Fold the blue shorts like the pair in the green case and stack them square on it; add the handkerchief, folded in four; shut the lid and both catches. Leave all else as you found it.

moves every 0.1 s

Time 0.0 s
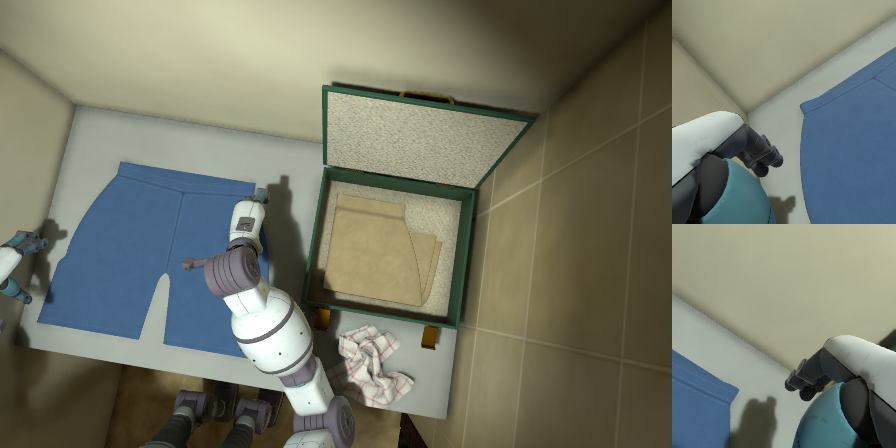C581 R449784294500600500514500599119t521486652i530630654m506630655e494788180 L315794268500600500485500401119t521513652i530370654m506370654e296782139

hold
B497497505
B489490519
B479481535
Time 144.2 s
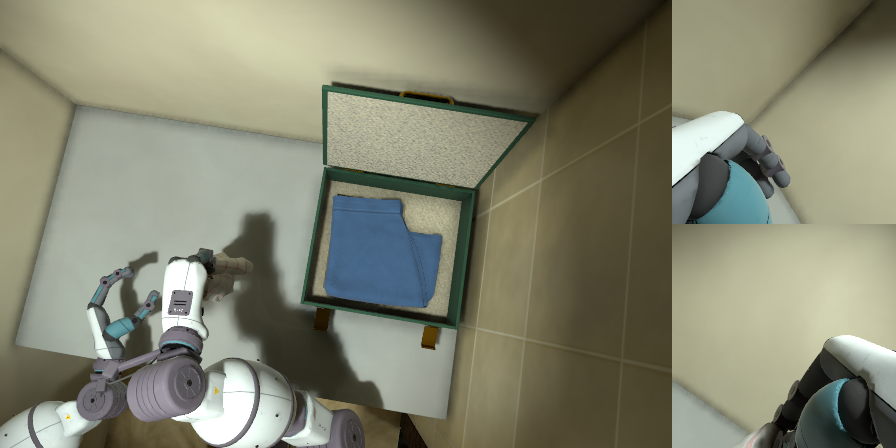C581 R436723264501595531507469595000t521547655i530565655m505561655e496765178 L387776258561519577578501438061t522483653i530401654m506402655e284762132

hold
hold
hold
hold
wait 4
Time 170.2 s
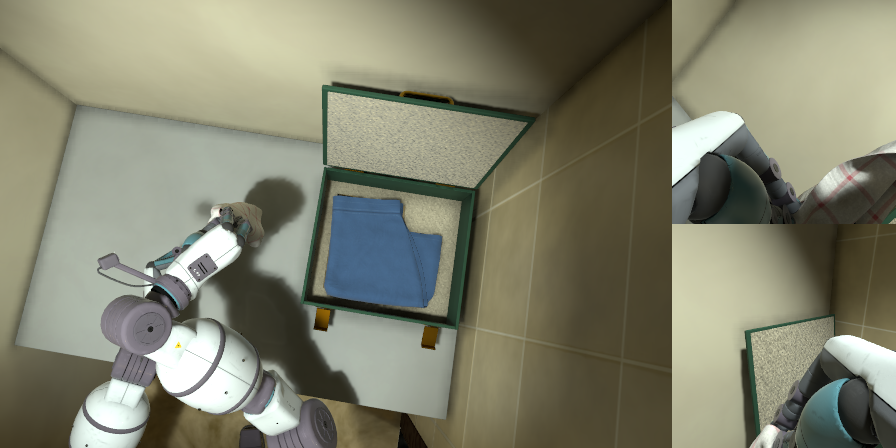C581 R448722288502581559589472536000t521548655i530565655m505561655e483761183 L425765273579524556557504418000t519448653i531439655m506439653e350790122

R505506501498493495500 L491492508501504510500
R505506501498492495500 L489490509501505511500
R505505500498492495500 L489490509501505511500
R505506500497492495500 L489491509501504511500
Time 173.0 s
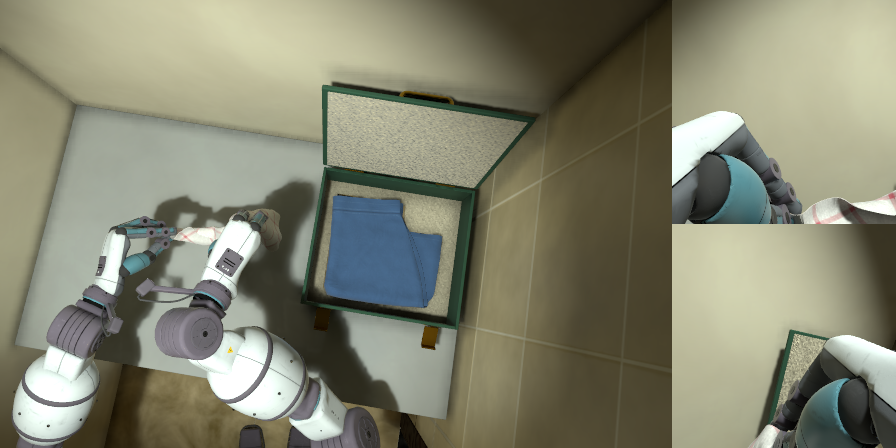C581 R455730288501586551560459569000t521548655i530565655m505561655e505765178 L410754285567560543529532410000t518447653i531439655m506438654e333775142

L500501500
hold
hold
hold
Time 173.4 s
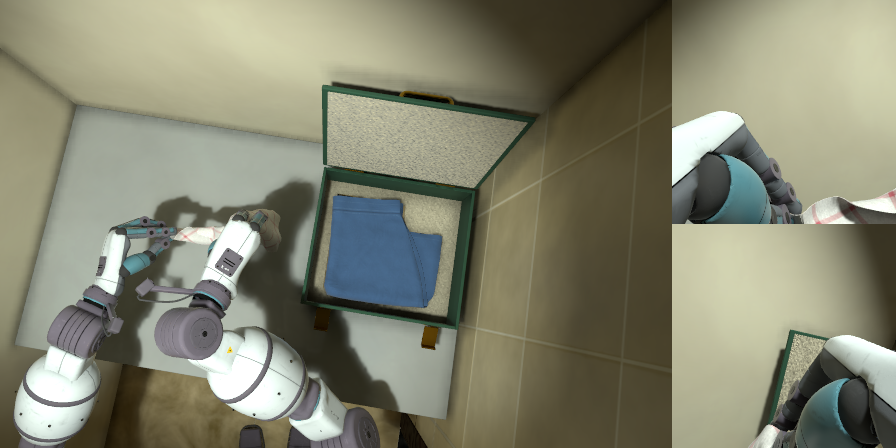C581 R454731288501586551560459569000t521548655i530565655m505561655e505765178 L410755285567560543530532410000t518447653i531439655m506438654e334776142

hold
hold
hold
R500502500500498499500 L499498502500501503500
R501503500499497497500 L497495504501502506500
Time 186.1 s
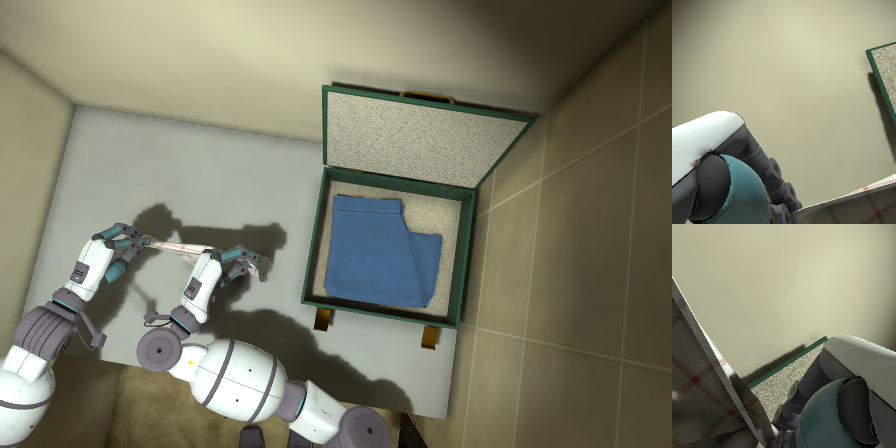C581 R450762272565568534513446583000t520548654i530565656m505561655e510764178 L392763281542579545487555417000t518446653i531439654m505438654e308758140

R504518523500500499500 L503516522
R504517522500500499500 L503516521
R504518521500500499500e497497504 L503517521
R504519522500500499500e496496505 L503518521
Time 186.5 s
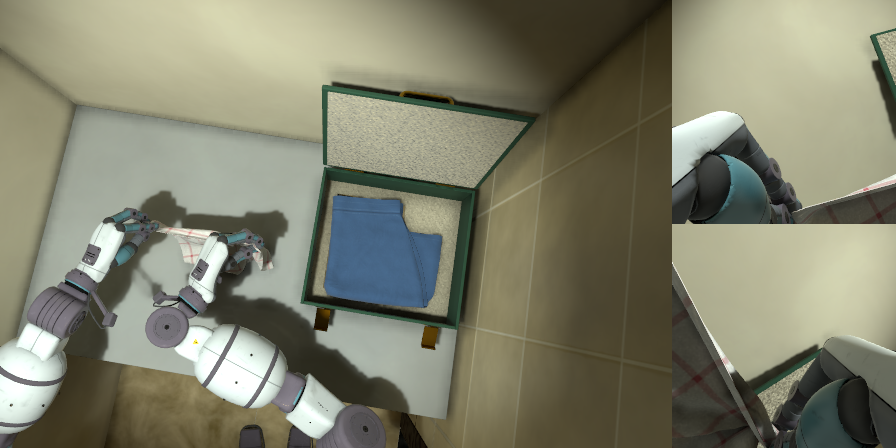C581 R452771283566567533513446583000t520548654i530565656m505561655e508764179 L394772292542579545487554417000t518446653i531439654m505438654e313758146

R504520522e494497504 L503518522
R504519522500500500500e493497504 L503518521
R504519521500500499500 L503518520501499500500
R504519521 L502519520
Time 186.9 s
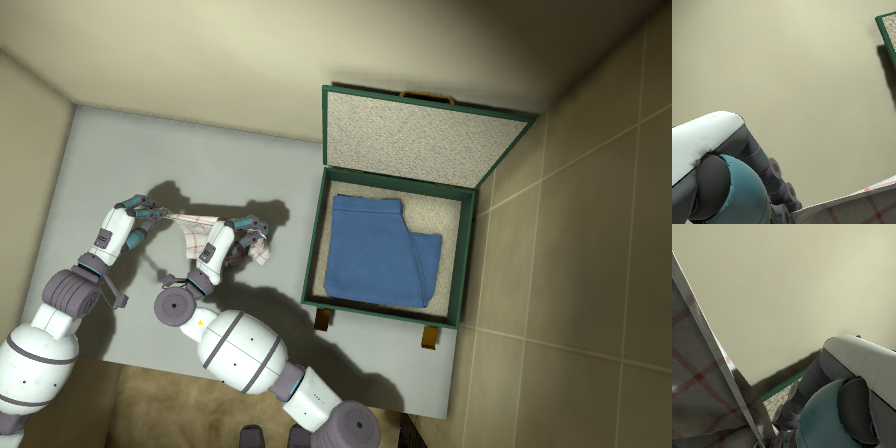C581 R453779292568566533513446583000t520548654i530565656m505561655e505762181 L396780301542579545487555417000t518446653i531439654m505438654e318758153

R504519520 L503519520
R504519521 L502518520
R504521520 L503519519
R504521520 L503519519
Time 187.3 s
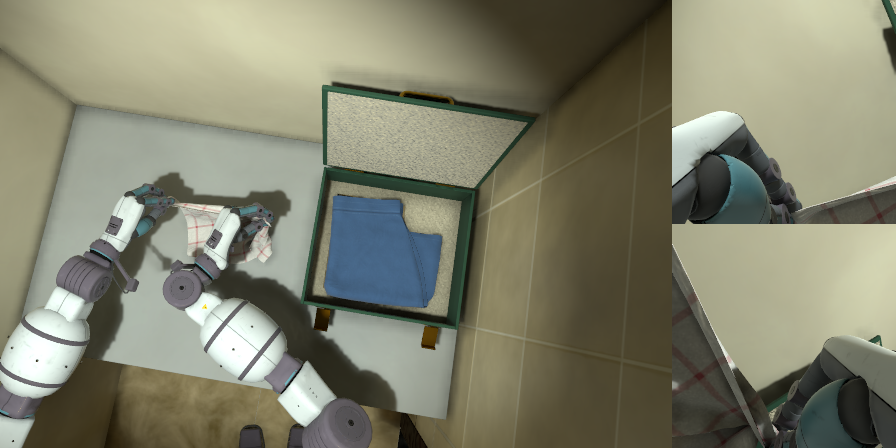C581 R455788301568566533513446583000t520548654i530565656m505561655e500762182 L397788310542578545487555417000t518446653i531439654m505438654e323756160

R504520519 L503519520
R504520519 L502519519
R504517516 L502516515
R502512511 L501511510
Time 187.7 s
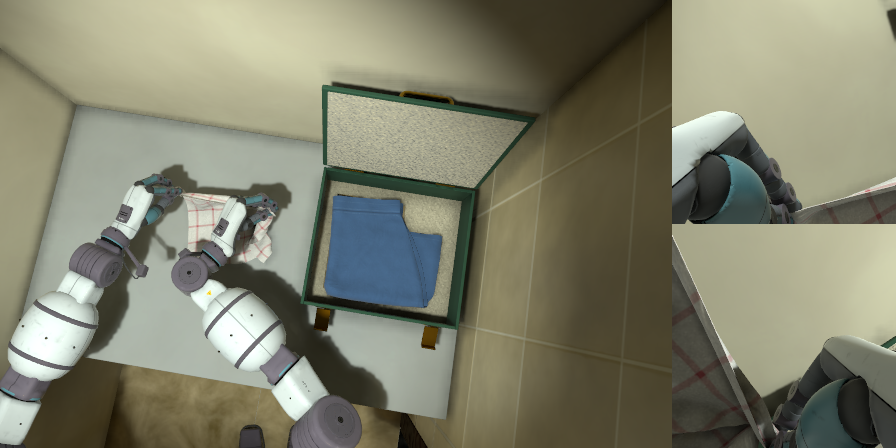C581 R456796308568566533513446583000t520548654i530565656m505561655e495760184 L398796318542578545487555417000t518446653i531439654m505438654e327752168

R502506505 L500505505
hold
R501500500
hold
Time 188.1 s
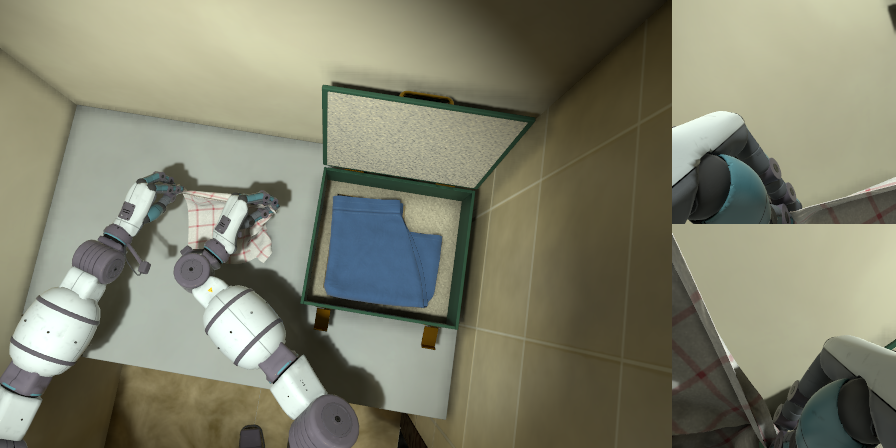C581 R456797310568566533513445583000t520548654i530565656m505561655e494760184 L399797319542578546487555417000t518446653i531439654m505438654e328750170

L499500500
hold
R501499500 L499499500
R500495497 L499494496
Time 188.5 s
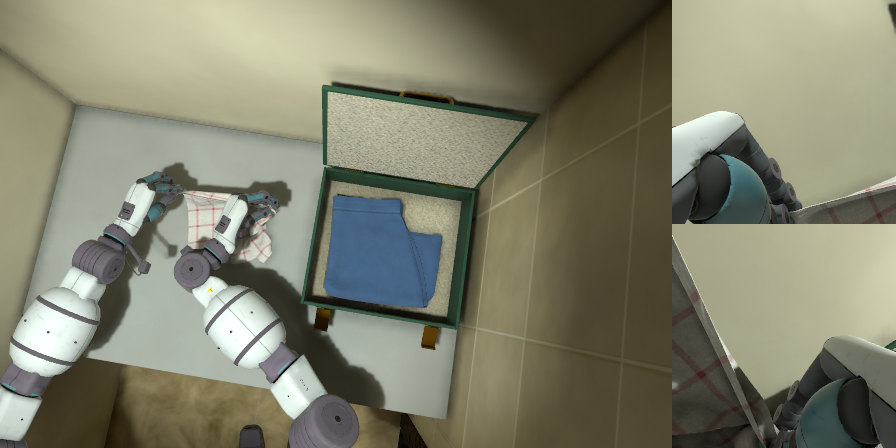C581 R456797310568566533513446583000t520548654i530565656m505561655e494760184 L398797319542578545487555417000t518446653i531439654m505438654e328751170

R499490493e508499500 L499487492500499501500
R498484488500500501500 L498480487499499502500
R498478485 L498475484499499502500
R497477484500499501500 L497472483500499502500
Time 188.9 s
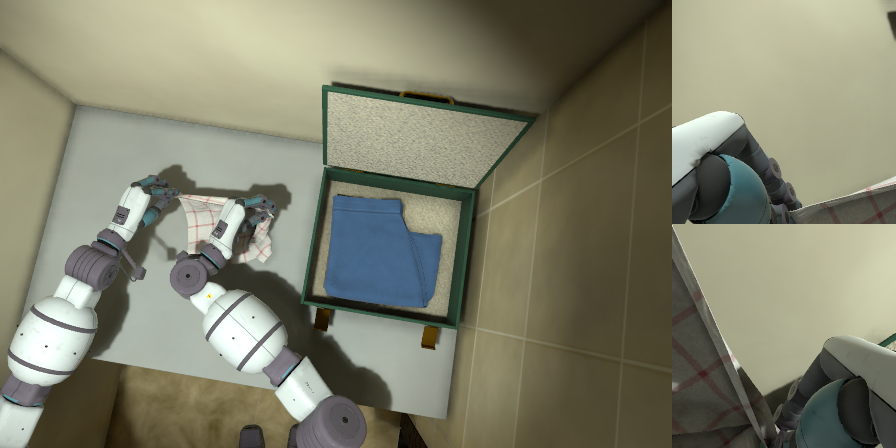C581 R455791305567567533513446583000t520548654i530565656m505561655e498760184 L398789314540580546487554417000t518446653i531439654m505438654e327756163

R498478483 L497474482500499502500
R498478483500500501500 L497473483499499502500e490504487
R497477483500500501500 L497472483499498502500e489502489
R498478483500499501500 L498473482500499502500e490501489
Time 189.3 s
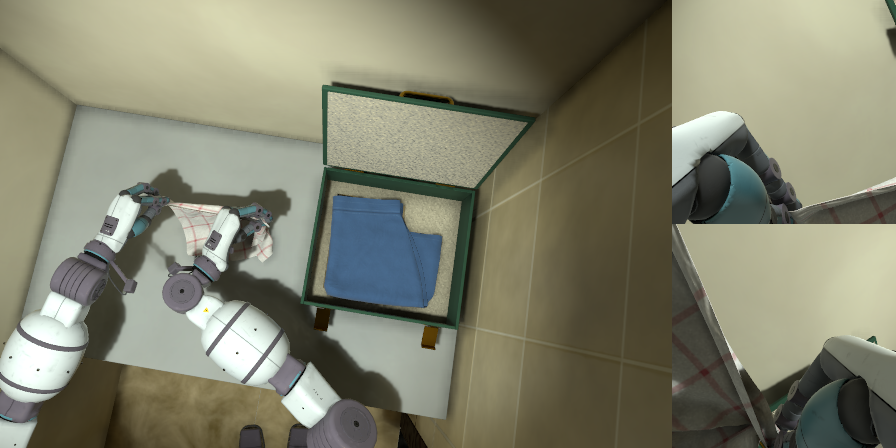C581 R454781298565568534513446583000t520548654i530565656m505561655e504762182 L396778307536581546488553416000t518446653i531439654m505438654e324759157

R498480481 L499474481500499502500e490501489
R498478481500500501500 L499472481500499502500e490499490
R498480481500500501500 L499474480500499502500
R498479481500499501500e510500498 L499474480500500502500
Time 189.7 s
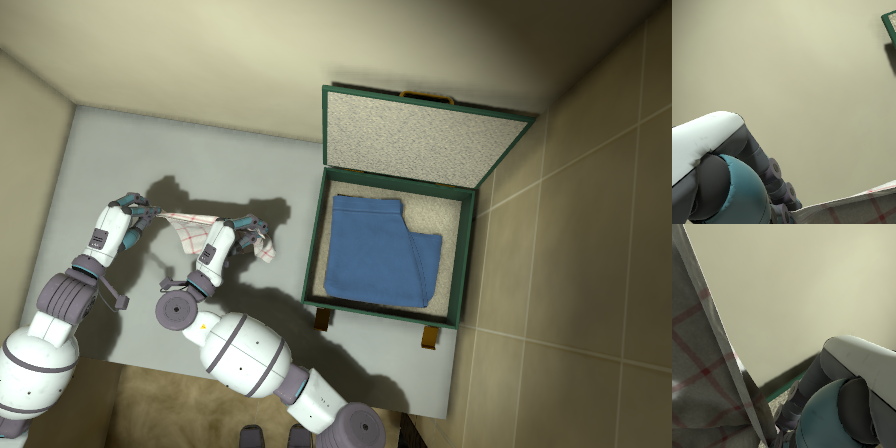C581 R453772290563569536513446583000t520548654i530565656m505561655e508763180 L395767298533582547488553416000t518446653i531439654m505438654e320760152

R498480480500499502500e510500499 L499475480500500502500
R498480481500499502500 L499475481500499502500
R498481480 L500475480500499502500
R497482480500499501500 L499474480500499502500
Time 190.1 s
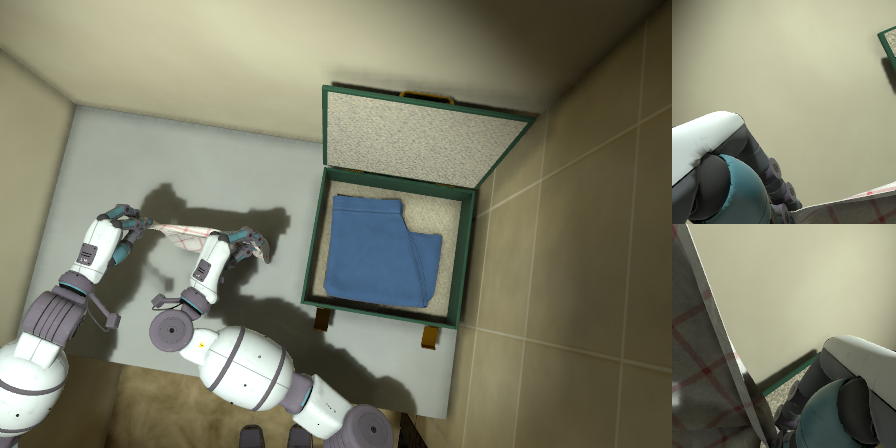C581 R452764281560571537513446583000t520548654i530565656m505561655e512763179 L395756290529583548487553416000t518446652i531439655m505438654e316759149

R496483480500499502500 L497474480500499502500
R496485480 L497476479500499502500
R496486480500500501500 L497476480500500502500
R496490483500499501500 L498481483500500502500
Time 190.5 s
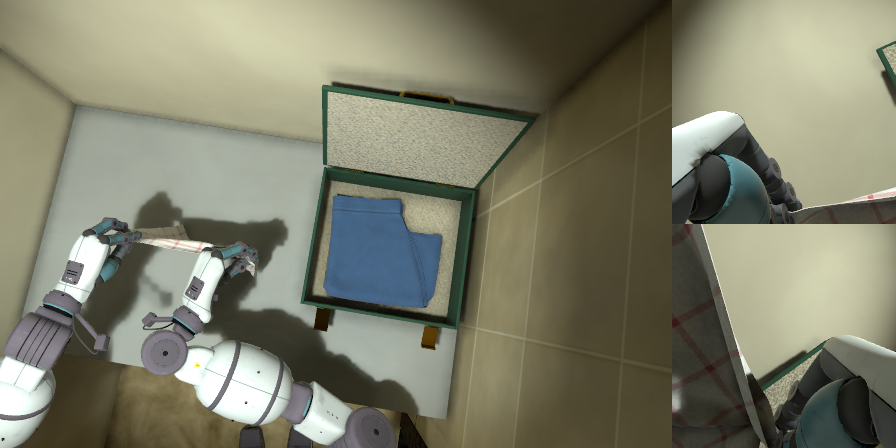C581 R450758274558572538513446583000t520548654i530565656m505561655e513764177 L394747282527583549488553416000t518446652i531439655m505438654e312757146

R497494488500499501500e498505494 L498486488
R499498494e497505495 L500494494
hold
hold
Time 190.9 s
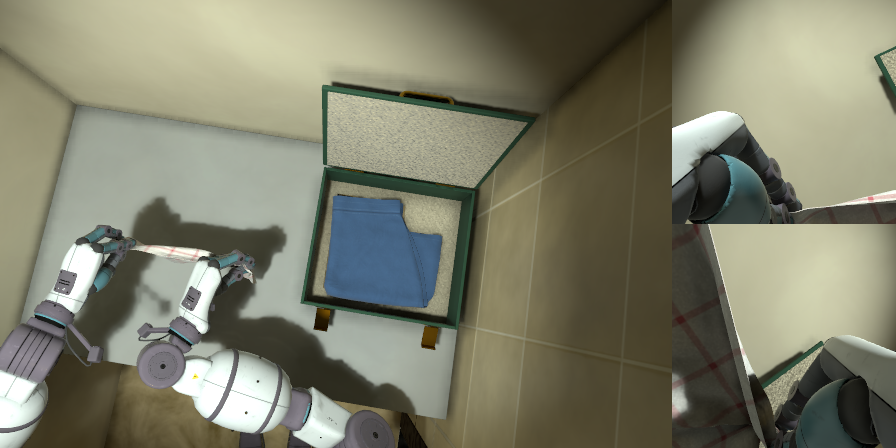C581 R449756269556573539513446583000t520548654i530565656m505561655e513766176 L393742278526583549487553416000t518446652i531439655m505438654e310756146

hold
L499499500
hold
hold
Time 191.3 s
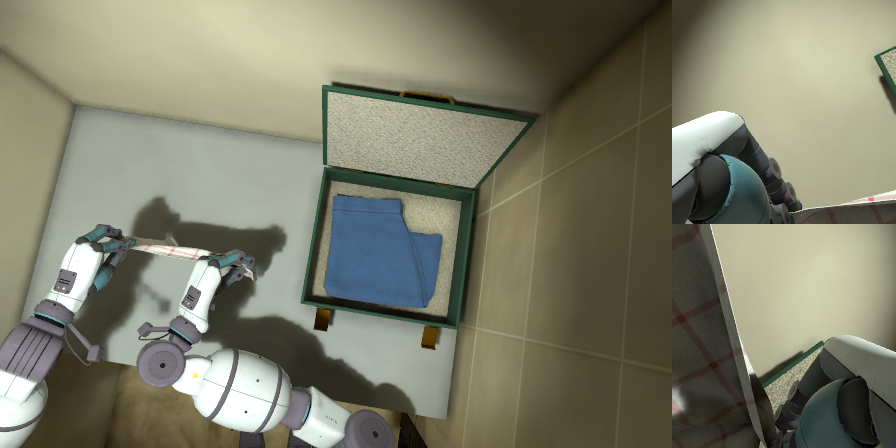C581 R449756269557573538513446583000t520548654i530565656m505561655e513766176 L393742278526583549487553416000t518446652i531439655m505438654e310756146

hold
hold
hold
hold
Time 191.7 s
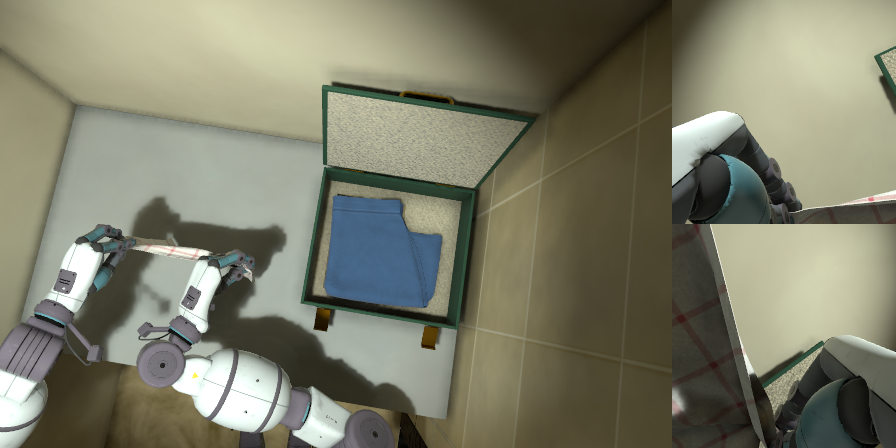C581 R449756269557573538513446583000t520548654i530565656m505561655e513766176 L393742278526583549487553416000t518446652i531439655m505438654e310756146

hold
hold
hold
hold
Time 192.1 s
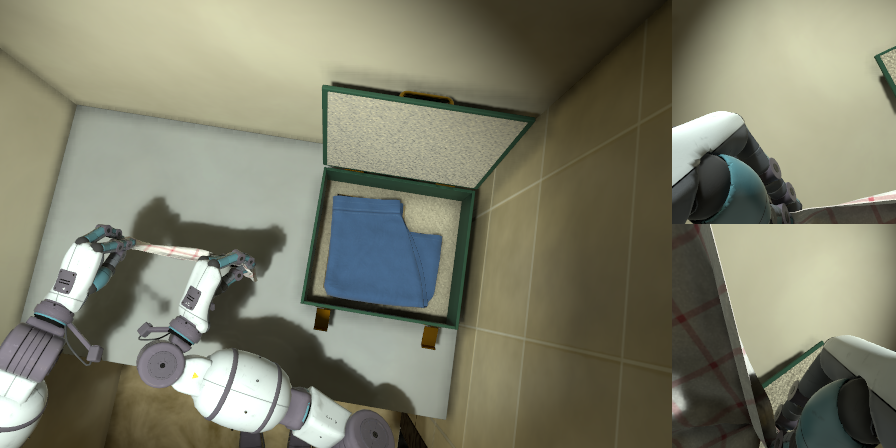C581 R449756269557573538513446583000t520548654i530565656m505561655e513766176 L393742278526583549487553416000t518446652i531439655m505438654e310756146

hold
hold
hold
hold
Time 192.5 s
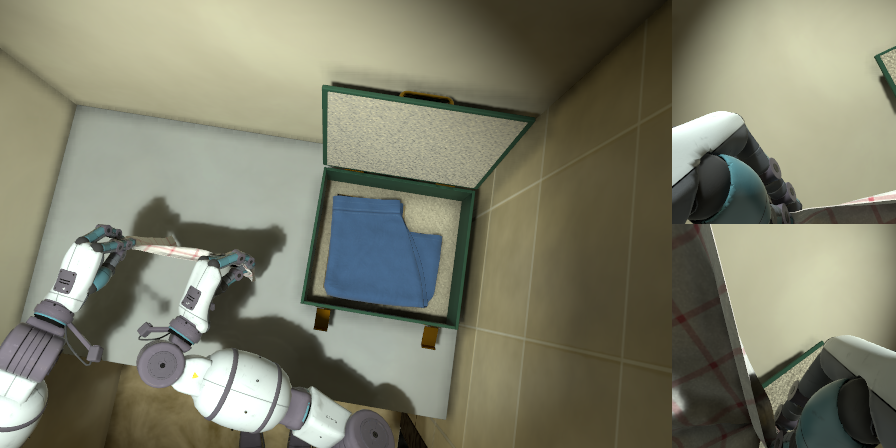C581 R449756269557573538513446583000t520548654i530565656m505561655e513766176 L393742278526583549487553416000t518446652i531439655m505438654e310756146

hold
hold
hold
hold
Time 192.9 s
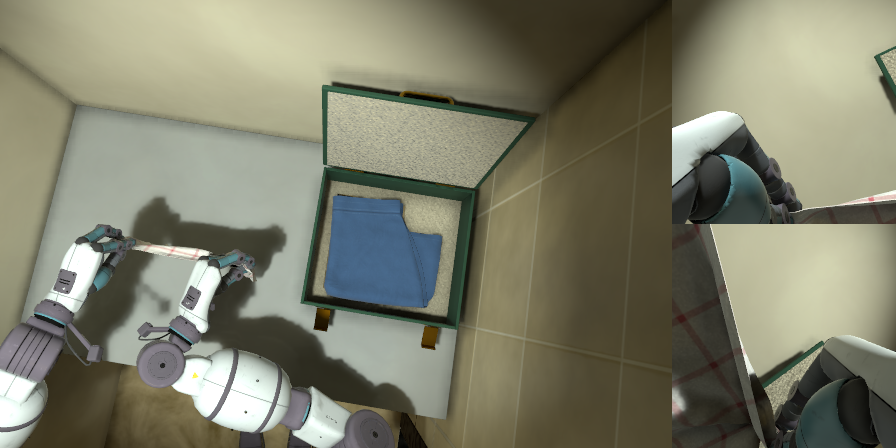C581 R449756269557573538513446583000t520548654i530565656m505561655e513766176 L393742278526583549487553416000t518446652i531439655m505438654e310756146

hold
hold
hold
hold
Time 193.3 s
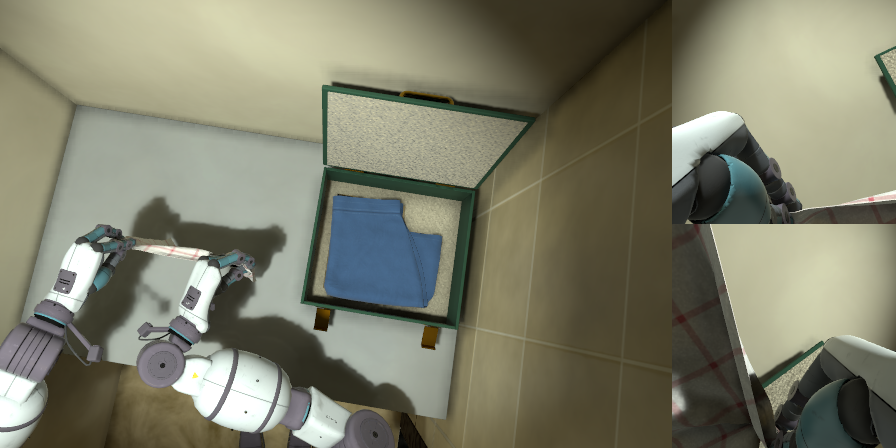C581 R449756269557573538513446583000t520548654i530565656m505561655e513766176 L393742278526583549487553416000t518446652i531439655m505438654e310756146

hold
hold
hold
hold
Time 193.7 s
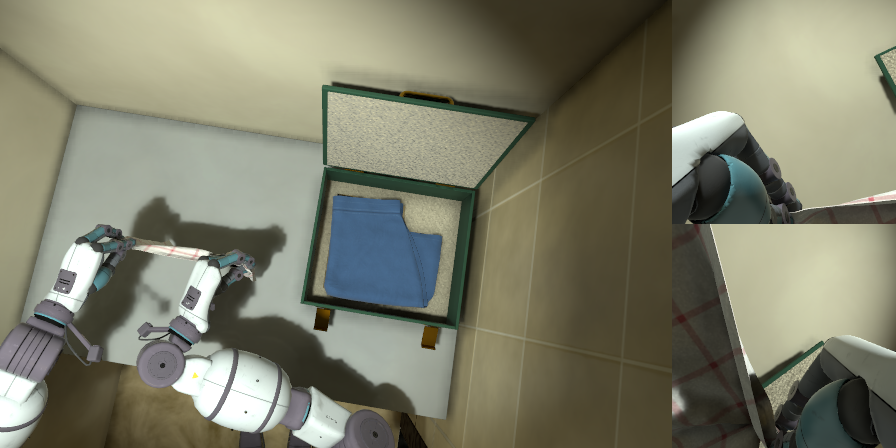C581 R449756269557573538513446583000t520548654i530565656m505561655e513766176 L393742278526583549487553416000t518446652i531439655m505438654e310756146

hold
hold
R502500503500498500500 L501500503
R504500507499495500500 L503500507499500500500
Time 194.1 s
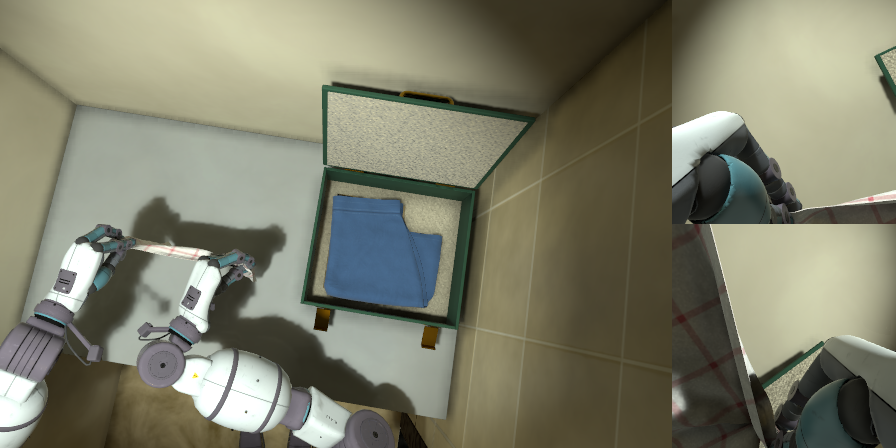C581 R449756269557573539513446583000t520548654i530565656m505561655e513766176 L393742278526583549487553416000t518446652i531439655m505438654e310756146

R506499512498492500500 L505500512
R508498515497490500500 L505500516498500500500
R509498516497489500500 L506500518
R508498516497489500500 L505499517498500500500
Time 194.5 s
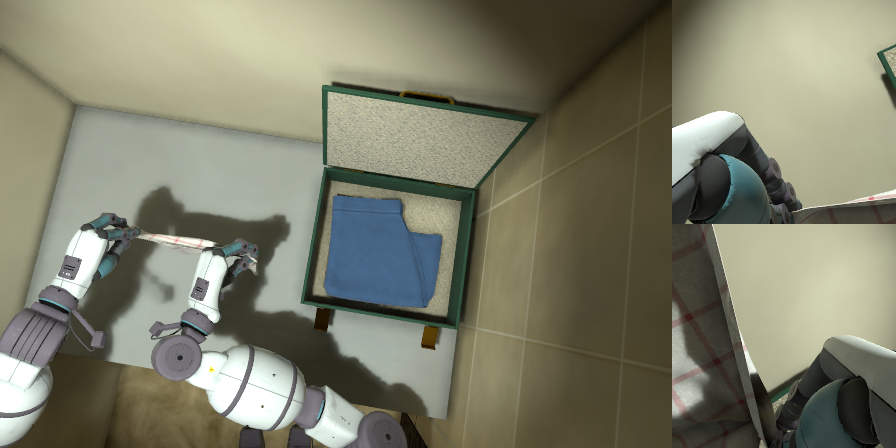C581 R452755276551574543501449586000t520548654i530565655m505561655e520764176 L395742284526585547487551415000t518446652i531439655m505438654e314755152

R508498516497489500500 L505500517
R508497517497488500500e523489501 L505499517499500500500
R508498517497488500500e524489501 L505500517499500500500
R509498517498488500500e523489500 L506499517498500500500
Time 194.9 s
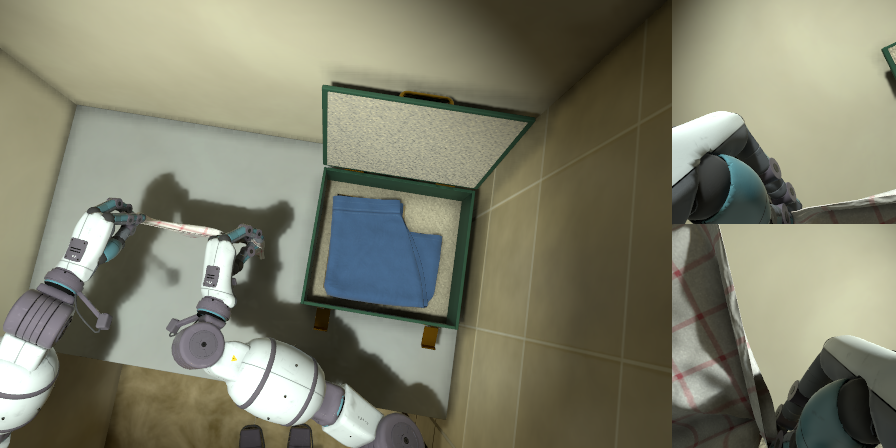C581 R454754283545576547486453587000t520548654i530565655m505561655e528760176 L398742291526585545487549414000t518446652i531439655m505438654e318753158

R508499516497488501500e522490500 L506500517
R508497516497489501500e520489500 L505499516499500500500
R507497513498491500500e516490500 L504500513
R505498510499493500500e513492500 L503499509499500500500
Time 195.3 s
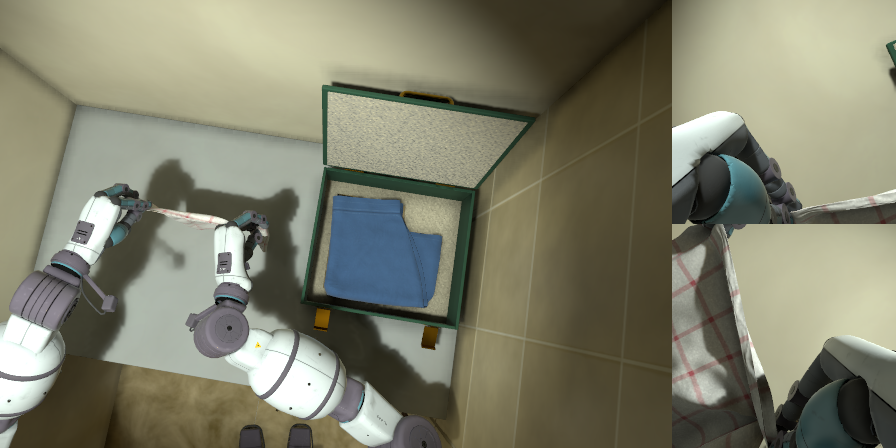C581 R457754289537578550473457586000t520548654i530564655m505561655e535756177 L400742298527586543487547413000t518446652i531439655m505438654e322752164

R503499505 L500500505
hold
hold
hold
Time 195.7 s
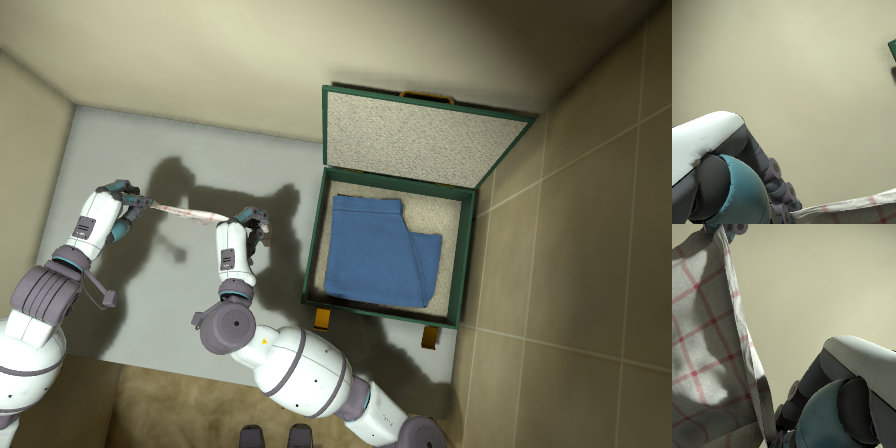C581 R457753290536578551471457586000t520548654i530564655m505561655e537755177 L400742299527587542487547412000t518446652i531439655m505438654e323751165

hold
hold
hold
hold
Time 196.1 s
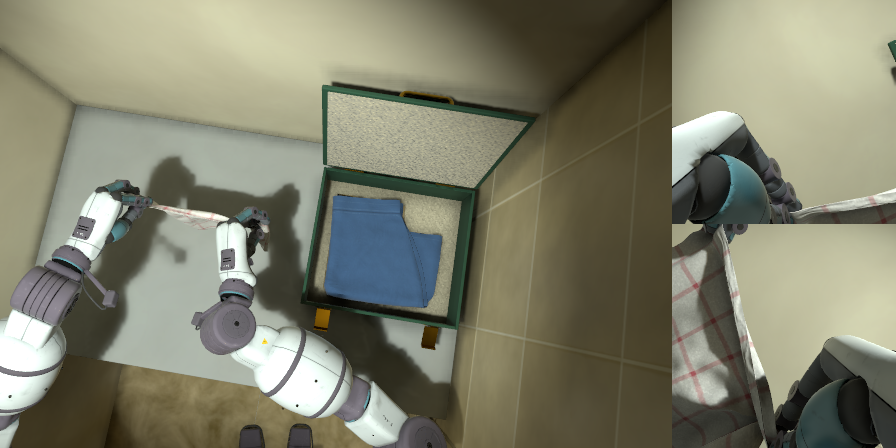C581 R457753290536578551471457586000t520548654i530564655m505561655e537755177 L400742299527587542487547413000t518446652i531439655m505438654e323751165

hold
hold
hold
hold
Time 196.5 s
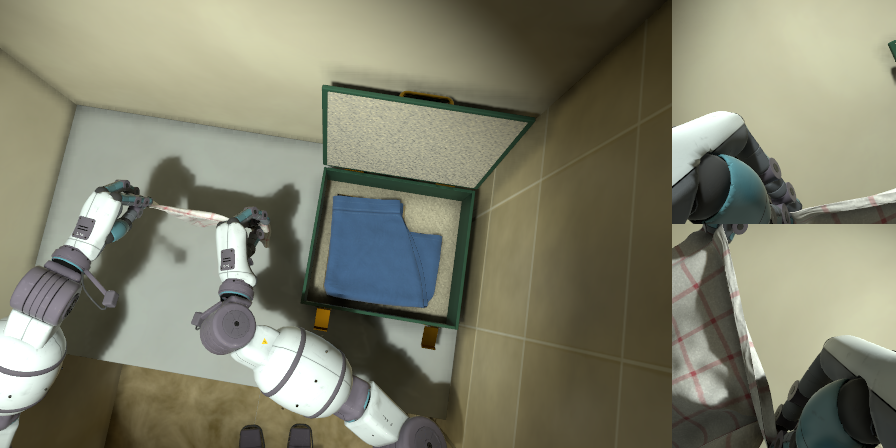C581 R457753290536578551471457586000t520548654i530564655m505561655e537755177 L400742299527587542487547413000t518446652i531439655m505438654e323751165

hold
hold
hold
hold
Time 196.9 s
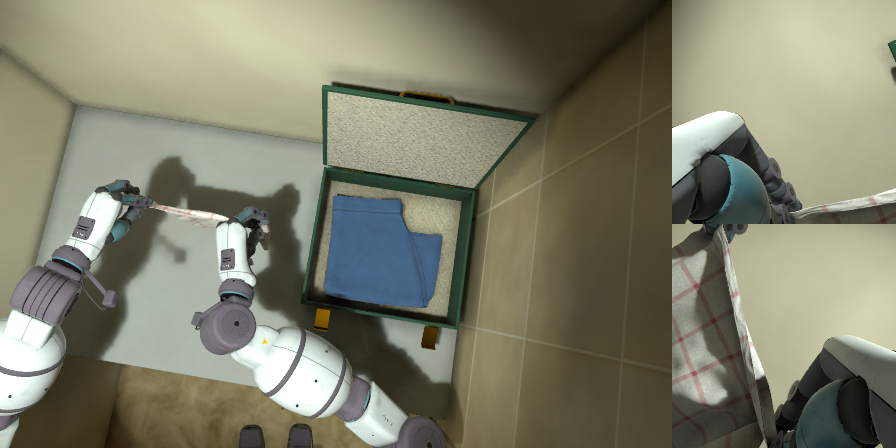C581 R457753290536578551471457586000t520548654i530564655m505561655e537755177 L400742299527587542487547413000t518446652i531439655m505438654e323751165

hold
hold
hold
hold
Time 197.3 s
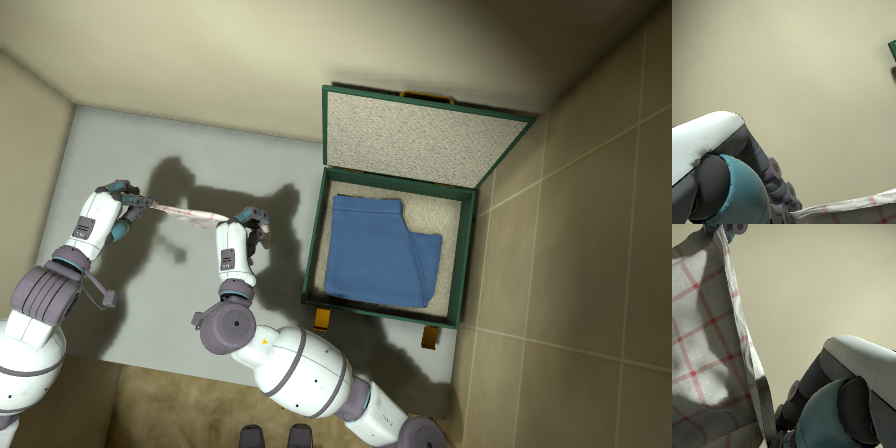C581 R457753290536578551471457586000t520548654i530564655m505561655e537755177 L400742299527587542487547413000t518446652i531439655m505438654e323751165

hold
hold
hold
hold
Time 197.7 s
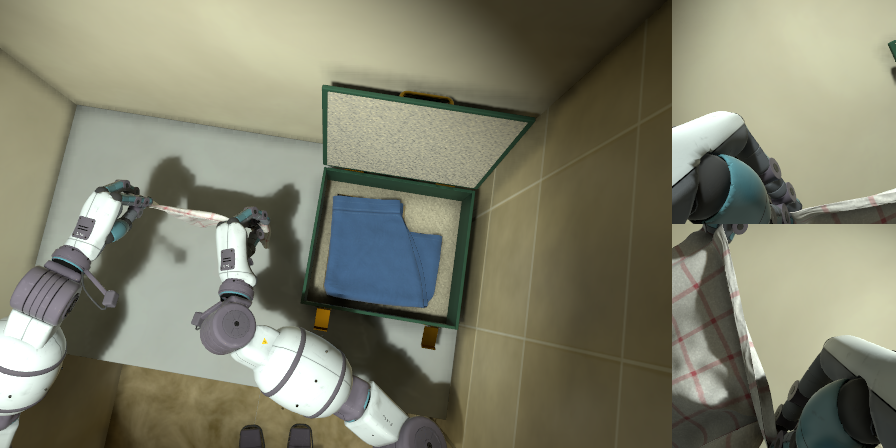C581 R457753290536578551471457586000t520548654i530564655m505561655e537755177 L400742299527587542487547413000t518446652i531439655m505438654e323751165

hold
hold
hold
R498505498 L497504498
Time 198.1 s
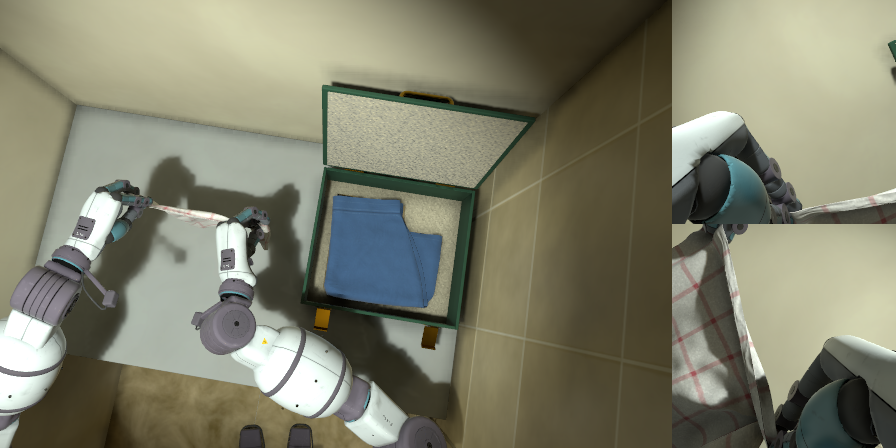C581 R457754290536578551471457586000t520548654i530564655m505561655e537755177 L400742299527587542487547413000t518446652i531439655m505438654e323751165

R495509495500502500500 L494509495
R491515492499504500500 L490516491
R488517489499504499500 L488519488501500501500
R487518487500504499500 L487522486
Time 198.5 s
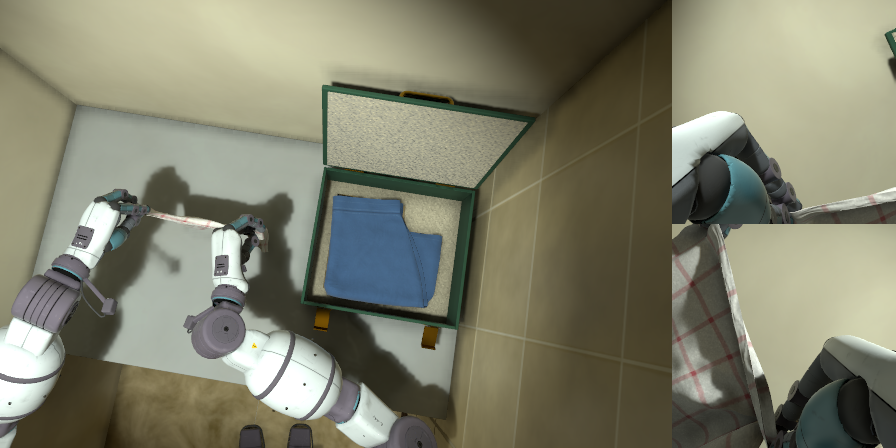C581 R453760286538579549475458587000t520548654i530564655m505561655e533758175 L396749295526586543487547413000t518446652i531439655m505438654e320754160

R487519486500505500500 L487521485500499501500
R488518486500505500500 L487520485500499501500
R487518485500505500500 L487519485500500501500
R486518484500504499500e487510495 L486520484500500501500e485502480
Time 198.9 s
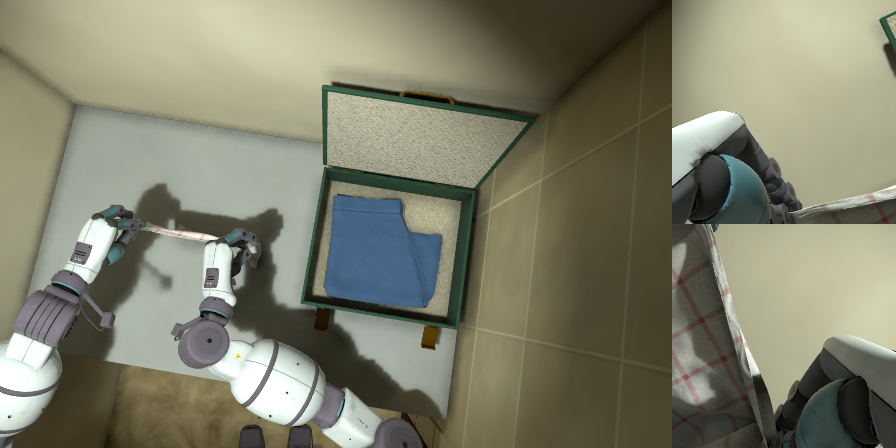C581 R448768280541579546482458589000t520548654i530564655m505561655e527764172 L391757289525587543487547413000t518446652i531439655m505438654e315757151

R485516484500504499500e488509496 L486518484500500501500
R487516484500504499500e488509494 L487518483500500501500
R489518483500504500500e488511492 L489519482
R491517482500504500500e491511491 L492519481500500501500
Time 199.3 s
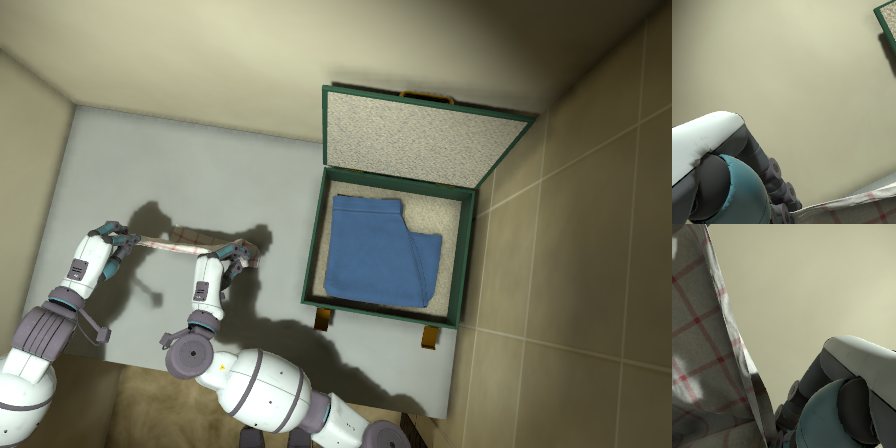C581 R443775273544579544486458590000t520548654i530564655m505561655e522768170 L386765282524587544486547413000t518446652i531439655m505438654e310758142

R494518481 L494520481
R496518481500502499500 L496519481500499501500
R497518481500502499500 L496520481
R497519481499502500500 L496520480
